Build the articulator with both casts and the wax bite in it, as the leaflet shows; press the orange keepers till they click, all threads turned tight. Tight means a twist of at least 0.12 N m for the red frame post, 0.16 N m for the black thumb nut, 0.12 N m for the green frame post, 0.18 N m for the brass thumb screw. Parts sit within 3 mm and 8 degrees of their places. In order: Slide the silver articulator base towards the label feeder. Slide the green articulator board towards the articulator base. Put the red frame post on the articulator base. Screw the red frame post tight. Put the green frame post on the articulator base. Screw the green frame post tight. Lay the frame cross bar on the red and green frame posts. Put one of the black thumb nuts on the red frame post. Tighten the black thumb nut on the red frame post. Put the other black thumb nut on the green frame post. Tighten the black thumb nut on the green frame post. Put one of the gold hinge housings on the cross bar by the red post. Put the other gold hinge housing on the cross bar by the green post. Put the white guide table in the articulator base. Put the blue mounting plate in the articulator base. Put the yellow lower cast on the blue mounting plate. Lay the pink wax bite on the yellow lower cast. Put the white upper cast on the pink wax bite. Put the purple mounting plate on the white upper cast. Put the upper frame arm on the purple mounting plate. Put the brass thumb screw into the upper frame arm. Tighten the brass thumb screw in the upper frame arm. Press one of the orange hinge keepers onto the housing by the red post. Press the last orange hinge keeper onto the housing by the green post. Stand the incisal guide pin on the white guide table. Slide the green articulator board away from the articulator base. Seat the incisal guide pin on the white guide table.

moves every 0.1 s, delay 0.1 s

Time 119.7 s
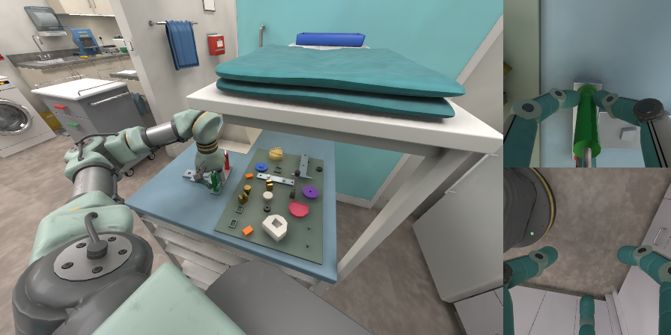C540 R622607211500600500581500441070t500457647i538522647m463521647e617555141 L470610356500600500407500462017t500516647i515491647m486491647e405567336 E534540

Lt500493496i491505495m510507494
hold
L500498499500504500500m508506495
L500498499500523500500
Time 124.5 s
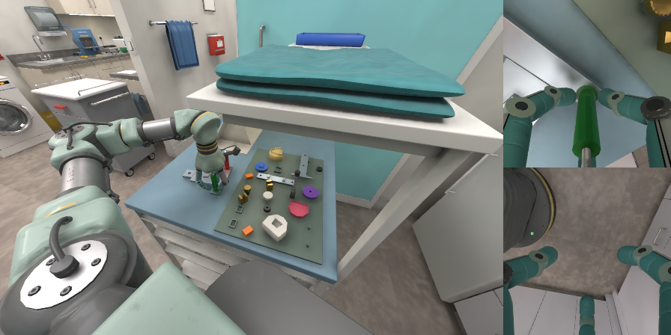C540 R622608211500600500581500441070t500457647i538522647m463521647e617555141 L470611356500600500588500452028t500522646i519489646m481489647e403559335 E534540

L500499500500432500500
L499499499500431500500
L500499499500431500500e502500502
L499499499500432500500
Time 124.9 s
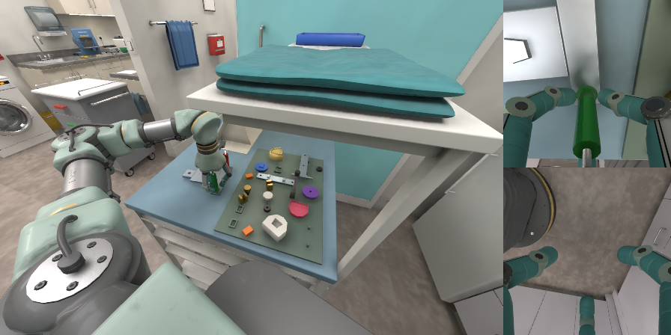C540 R622608211500600500581500441070t500457647i538522647m463521647e617555141 L470611356500600500596500529028t500522646i519489646m481489647e403560335 E534540

L499498499500432500500
L499498499500432500500
L499499499500432500500
L500499499500432500500
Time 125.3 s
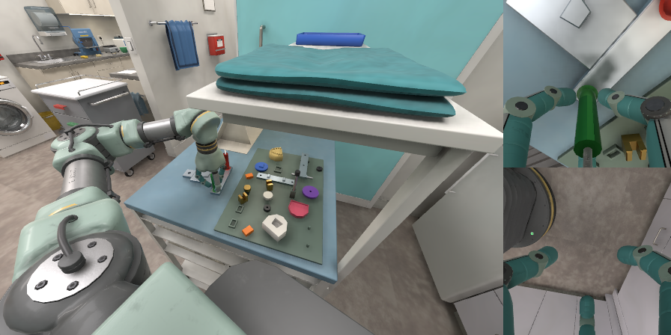C540 R622607211500600500581500441070t500457647i538522647m463521647e617555141 L470610356500600500547500588028t500522646i519489646m481489647e403560335 E534540

L500499499500432500500
L500499500500432500500
L499499500500432500500
L499499499500431500500
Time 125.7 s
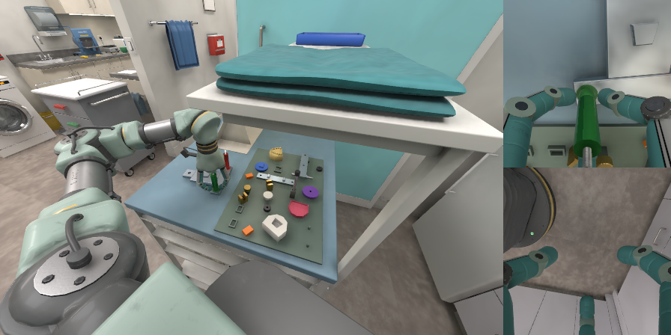C540 R622607211500600500581500441070t500457647i538522647m463521647e617555141 L470611356500600500471500596028t500522646i519489646m481489647e403562336 E534540

L499499499500431500500
L500499499500432500500
L500499499500432500500
L500499500500432500500t500496501i497502501m504503500
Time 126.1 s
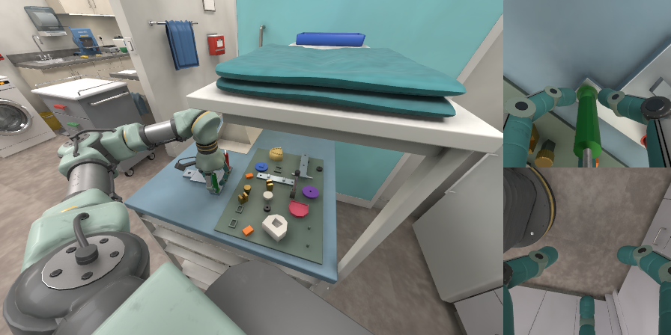C540 R622607211500600500581500441070t500457647i538522647m463521647e617555141 L470610356500600500411500546028t500522646i519489646m481489647e404564336 E534540

L499499500500432500500
L499499499500444500500t500495500i496502500m505502500
L499499499500464500500t500495500i495503500m504502500
Lt500497499i496502499m503502499
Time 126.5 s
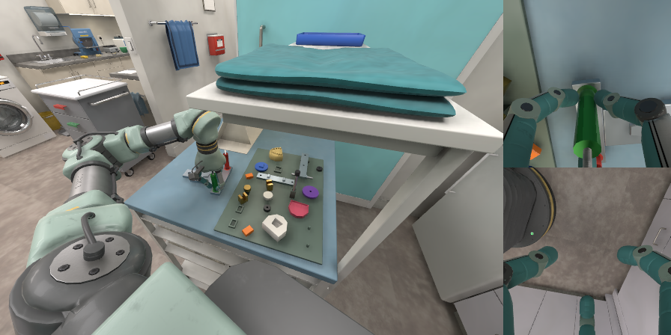C540 R622607211500600500581500441070t500457647i538522647m463521647e617555141 L470611356500600500403500476019t500517647i516491647m485491647e404566336 E534540

Lt500494497i493504496m507505496
Lt500491495i489506493m511507493
hold
L499498499500504500500
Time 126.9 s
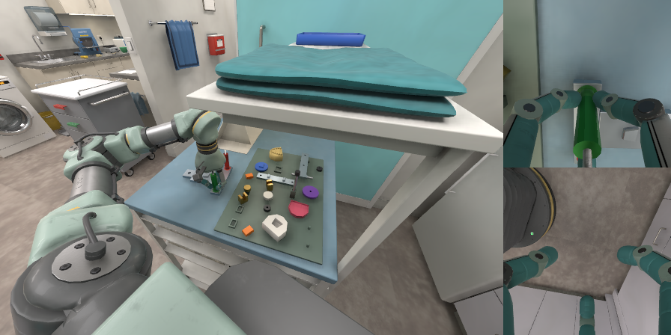C540 R622607211500600500581500441070t500457647i538522647m463521647e617555141 L470611356500600500405500468015t500515646i514492646m487492646e404567336 E534540

L499498499500522500500i490505495
L499498499500543500500
L500498499500559500500
L500498499500566500500
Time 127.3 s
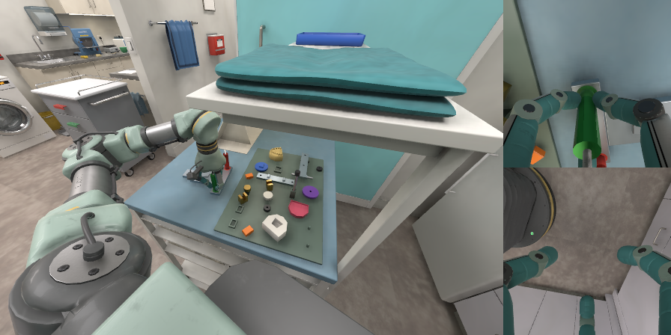C540 R622607211500600500581500441070t500457647i538522647m463521647e617555141 L470611356500600500400500496015t500515646i513492646m487493646e404566336 E534540

L500498499500567500500t500491495i490508494m512506493
L499498499500568500500t500490495
L499498499500568500500
L499498499500568500500
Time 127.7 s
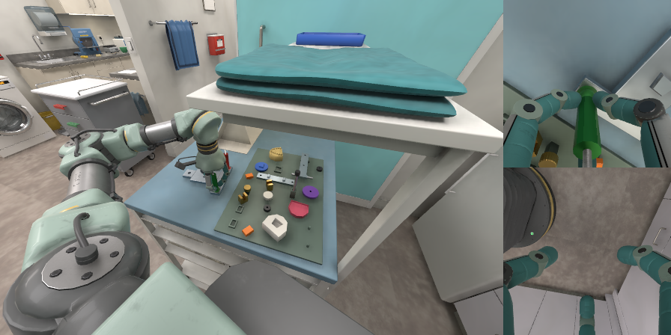C540 R622607210500600500581500441070t500457647i538522647m463521647e617555141 L470611356500600500426500567014t500515646i513492646m487493646e404564336 E534540

L500498499500568500500
L499499499500568500500
L499498499500568500500
L499498499500568500500
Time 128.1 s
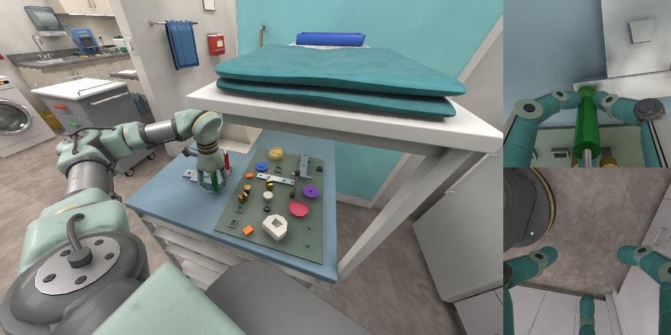C540 R622607210500600500581500441070t500457647i538522647m463521647e617555141 L470611356500600500495500600014t500515646i513492646m487493646e404562336 E534540

L499498499500568500500
L499498499500568500500
L499498499500568500500
L499498499500568500500
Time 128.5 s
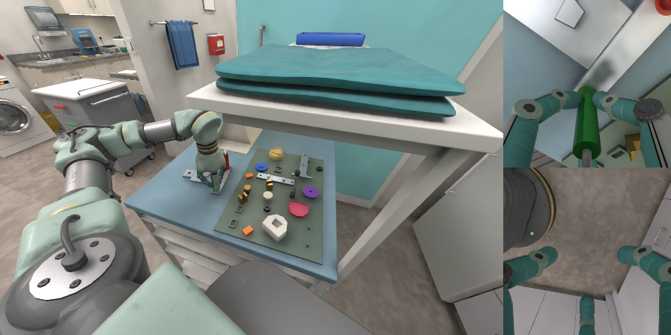C540 R622607210500600500581500441070t500457647i538522647m463521647e617555141 L470611356500600500567500574014t500515646i513492646m487493646e403561335 E534540

L500499499500568500500
L500499499500568500500
L500498499500568500500
L499498499500568500500
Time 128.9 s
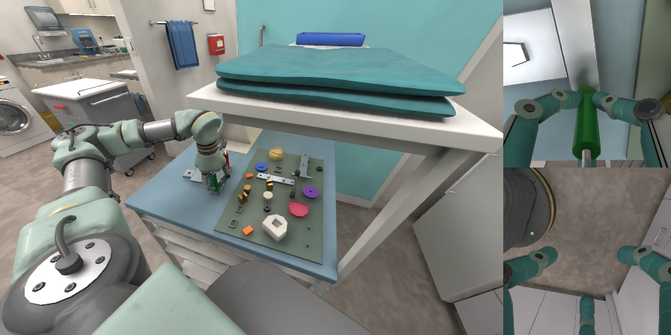C540 R622607211500600500581500441070t500457647i538522647m463521647e617555141 L470611356500600500600500505014t500515646i513492646m487493646e403560335 E534540

L499498499500568500500
L500498499500568500500
L500498499500568500500
L500498499500568500500
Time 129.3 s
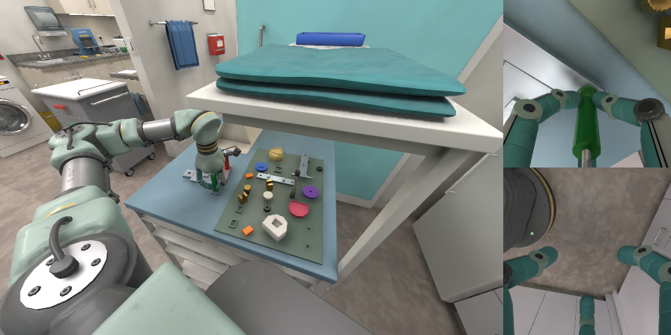C540 R622607211500600500581500441070t500457647i538522647m463521647e617555141 L470611356500600500574500433014t500515646i513492646m487492646e403559335 E534540

Re500500501 L500498499500568500500e500493500
L500498499500568500500t500493497i492506496m509505496
L500498499500568500500t500498499i497502499m503502499
L500499499500565500500t500501500i501500500m499500500
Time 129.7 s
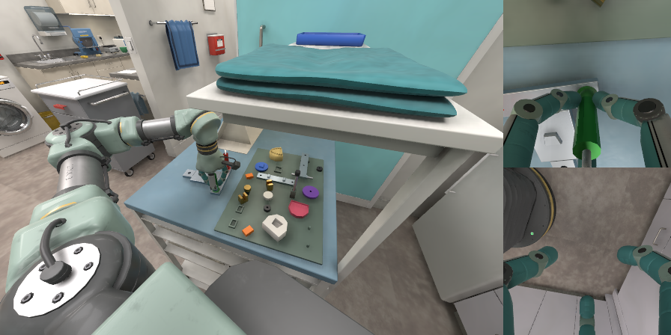C540 R622607211500600500581500441070t500457647i538522647m463521647e617555141 L470611356500600500505500400015t500515646i513492646m487492646e403557335 E534540

L499499499500547500500t500502500i502499500m499499500
Lt500503500i503499500m498498500
L499499500500509500500t500503500i503499500m498498500
hold
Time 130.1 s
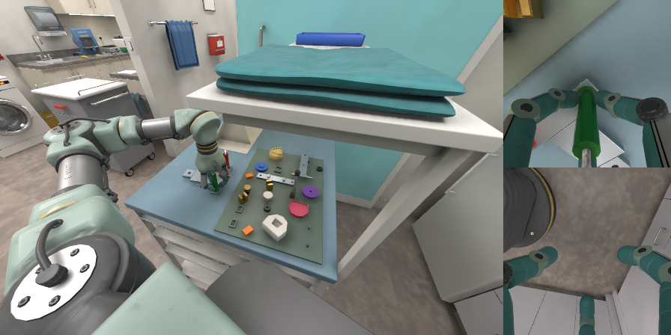C540 R622607211500600500581500441070t500457647i538522647m463521647e617555141 L470611356500600500456500410020t500518646i515490646m484491646e403556335 E534540

Lt500502500i502499500m498499500
Lt500502500i502499500m498499500
L500499499500488500500t500502500
L500499499500466500500m499499500
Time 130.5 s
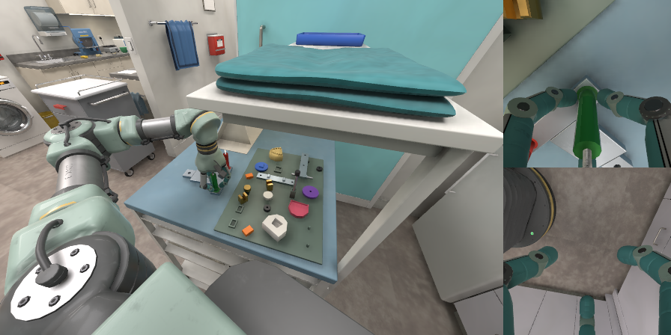C540 R622607211500600500581500441070t500457647i538522647m463521647e617555141 L470611356500600500455500411026t500521646i518489646m482490646e403556335 E534540

L500499499500446500500i501500500
L499498499500435500500
L499499499500432500500
L499499499500431500500
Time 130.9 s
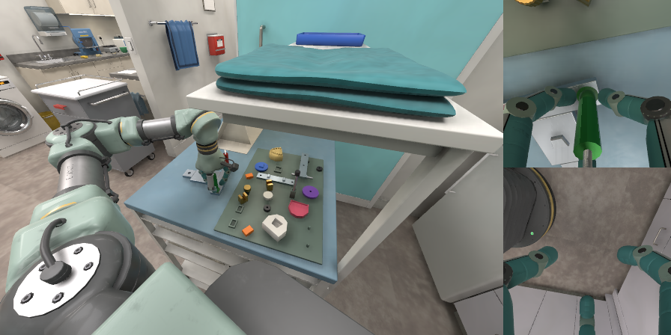C540 R622607211500600500581500441070t500457647i538522647m463521647e617555141 L470611356500600500512500401027t500522646i519489646m481489646e403557335 E534540

L499499499500431500500
L499499499500431500500
L499499499500430500500
L500499499500430500500
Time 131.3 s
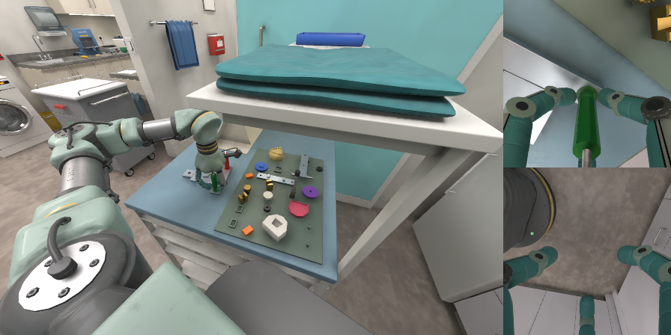C540 R622607211500600500581500441070t500457647i538522647m463521647e617555141 L470611356500600500580500439028t500522646i519489646m481489646e403558335 E534540

L500498500501430500500
L500499500501431500500
L499499499500431500500e501501501
L499499499500431500500
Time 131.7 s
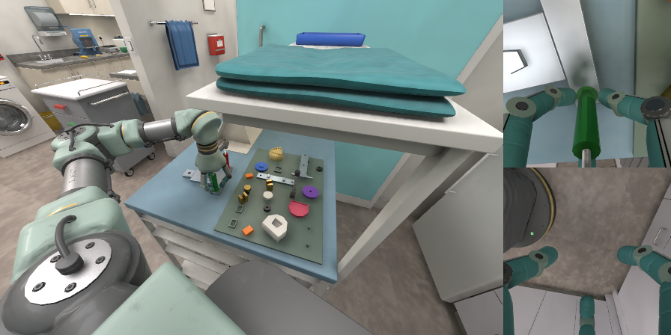C540 R622607211500600500581500441070t500457647i538522647m463521647e617555141 L470611356500600500599500516028t500522646i519489646m481489646e403560336 E534540

L499499499500430500500
L499498499500430500500
L499499499500431500500
L499499499500431500500
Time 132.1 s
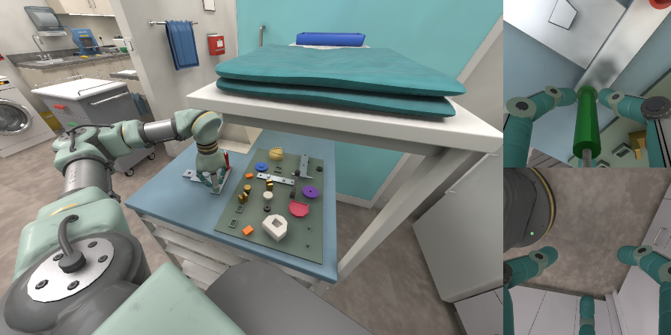C540 R622607211500600500581500441070t500457647i538522647m463521647e617555141 L470611356500600500557500582028t500522646i519489646m481489646e403560336 E534540

L500499500500431500500
L500499500501430500500
L500499499501430500500
L499499499500430500500
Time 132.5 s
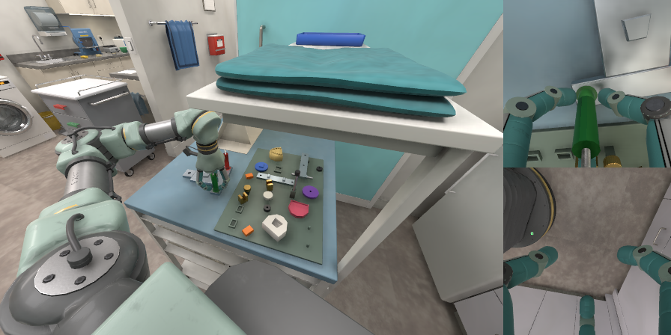C540 R622607211500600500581500441070t500457647i538522647m463521647e617555141 L470611356500600500481500598028t500522646i519489646m481489646e404562336 E534540

L499499499500431500500
L499499499500431500500
L500499499500431500500
L500499499500431500500
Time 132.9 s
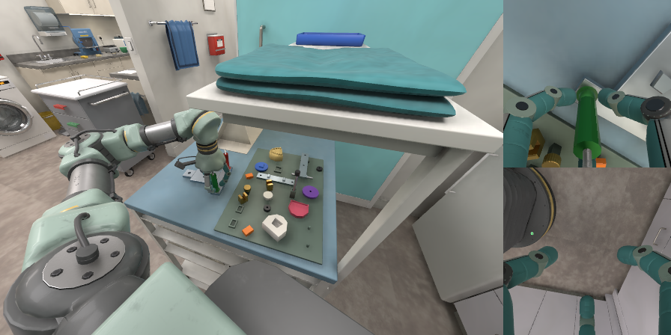C540 R622607211500600500581500441070t500457647i538522647m463521647e617555141 L470611356500600500416500555028t500522646i519489646m481489646e404564336 E534540

L500499499500431499500t500492500i493504500m507504500e501505500
L499499500500430500500t500499499i498501499m503501499
L499499500500442500500t500492497i490506495m511506495
L499499499500464500500t500501500i496502500m504502500
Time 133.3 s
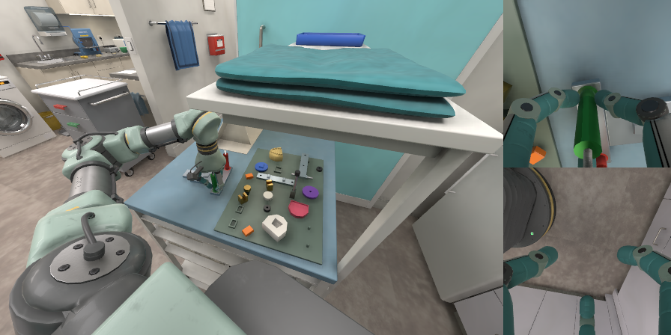C540 R622607211500600500581500441070t500457647i538522647m463521647e617555141 L470611356500600500402500478019t500518646i515491646m485491646e404566336 E534540

Lt500502501i501499501m499500501
Lt500495498i492503496m508506496
L499499499500499500500t500486493i483509489m518511488
Lt500485493i481510488m519512487
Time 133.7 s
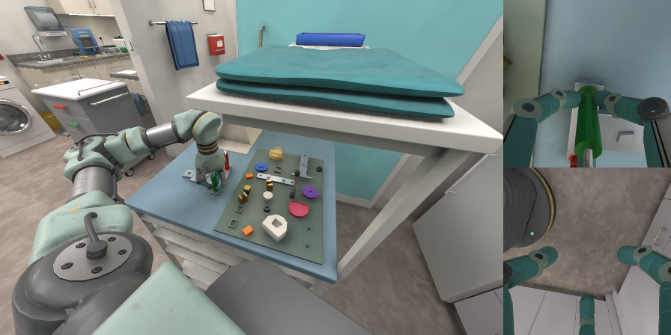C540 R622608211500600500581500441070t500457647i538522647m463521647e617555141 L470611356500600500410500457015t500517645i513493645m487492646e404567336 E534540

Lt500490495i486508492m515509490
Lm514509491
Lm515510490
Lt500490495i485508491
L499497499m516510490
Lt500489494i484508490m516510489
hold
Lt500488494i483509490m517511489
Lm518511488
L499498499i482509489
L499498499500504500500t500487493m519512487
L499498499500522500500i481510488
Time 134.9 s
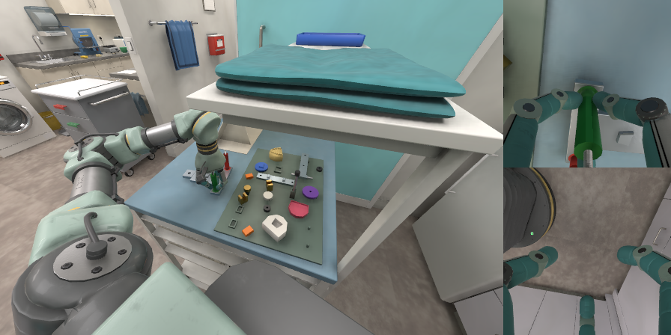C540 R622607210500600500581500441070t500457647i538522647m463521647e617555141 L470611356500600500410500457014t500515645i513493644m488492645e404567336 E534540

L499498499500544500500t500486493
L499498499500561500500i481510487m520512486
L499498499500568500500t500486492i480511487m521512485
L499498499500570500500t500485492
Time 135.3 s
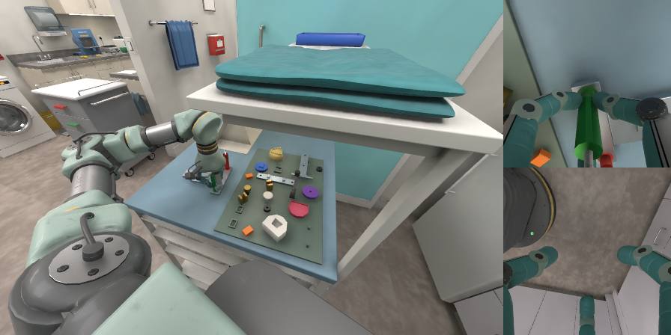C540 R622608210500600500581500441070t500457647i538522647m463521647e617555141 L470611356500600499400500505013t500515645i512493644m487492645e404566336 E534540

L499498499500570500500
L499498500500570500500
L500498500500570500500
L500498500500570500500
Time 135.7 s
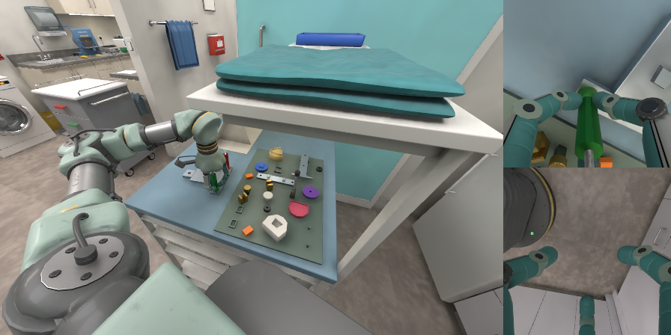C540 R622608211500600500581500441070t500457647i538522647m463521647e617555141 L470611356500600500434500576013t500515645i512493644m488492645e404564336 E534540

L500498499500570499500
L500498499500570499500
L500499499500571500500
L500498499501571500500
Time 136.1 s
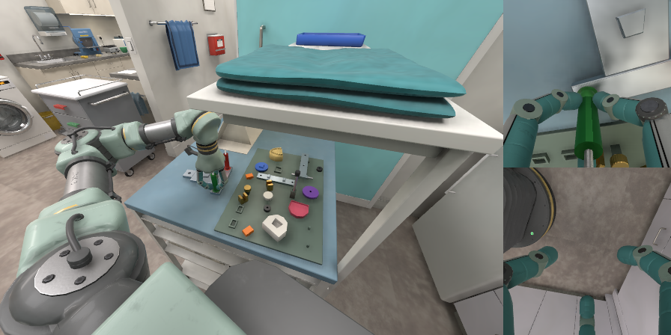C540 R623607211500600500581500441070t500457647i538522647m463521647e617555141 L470611356500600500509500600013t500515645i512493644m488492645e404562336 E534540

L500498499501570500500
L499498499500570500500
L499498499500570500500
L499498499500570500500
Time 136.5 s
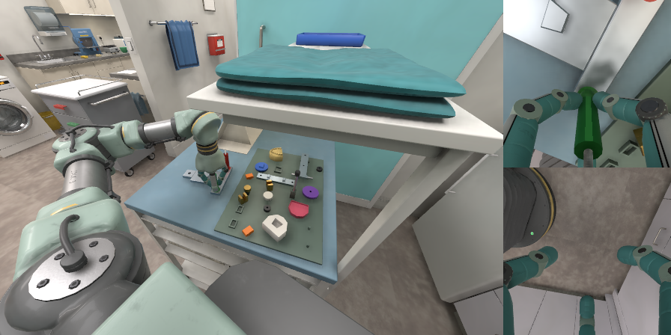C540 R623607211500600500581500441070t500457647i538522647m463521647e617555141 L470611356500600500579500561013t500515645i512493644m488493645e403561335 E534540

L499498499500570500500m522511486
L500497499500570500500
L500498499500570500500
L500498499500570500500
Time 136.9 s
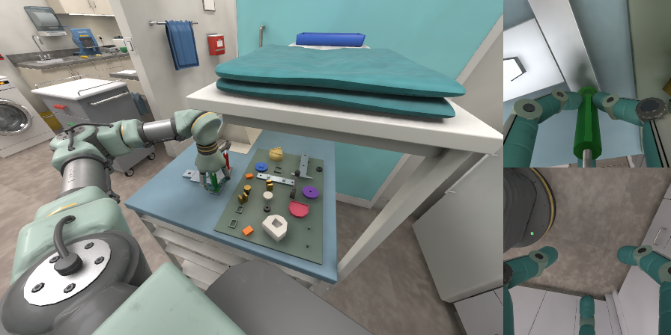C540 R622607210500600500581500441070t500457647i538522647m463521647e617555141 L470611356500600500599500485013t500515645i512493644m488492645e403559335 E534540

L499498499500571500500
L499497499500571500500
L499497499500568500500i483513487m524509484
L499499499500498500500i485514488m526506485
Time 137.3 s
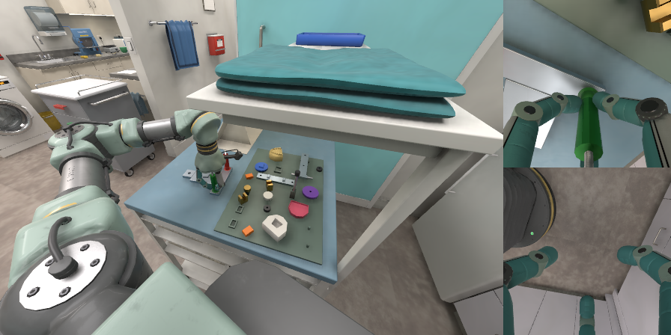C540 R622607210500600500581500441070t500457647i538522647m463521647e617555141 L470611356500600500557500418014t500515645i508490644m484496646e403558335 E534540

Li488516489m528504484
hold
Lm528506483
hold
